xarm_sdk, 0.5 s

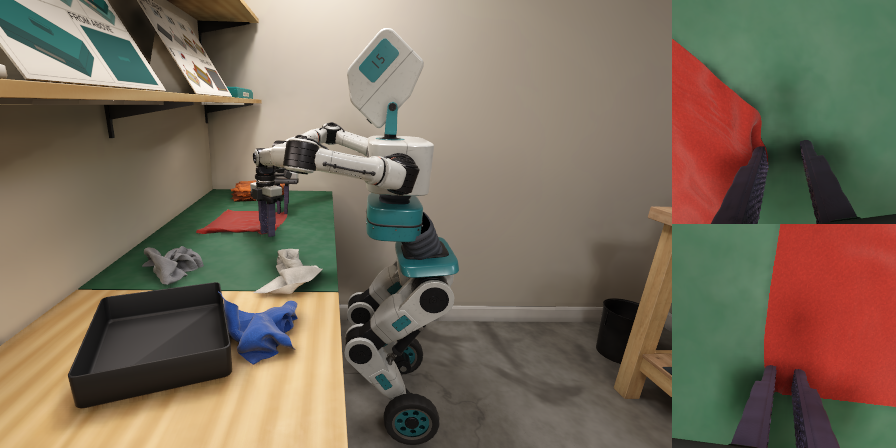R 487 -147 14, 0 5 -100, 100 0 0, 18. L 484 121 14, -1 1 -100, -73 68 2, 36. Base. Camera 172 1336 443, 6 -95 -31, -100 -7 2
right.set_servo_cartesian([486.9, -147.3, 14.1, 180.0, -2.9, 90.2])
right.set_gripper_position(119)
left.set_servo_cartesian([484.3, 120.8, 13.9, 179.1, 0.0, -133.0])
left.set_gripper_position(239)
base.move(0.0, 0.0, 0.0)

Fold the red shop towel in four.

right.set_servo_cartesian([493.5, -147.8, 11.2, 180.2, -3.0, 90.2])
right.set_gripper_position(22)
left.set_servo_cartesian([480.2, 121.5, 10.9, 178.6, 0.1, -129.5])
left.set_gripper_position(238)
base.move(0.0, 0.1, 0.0)
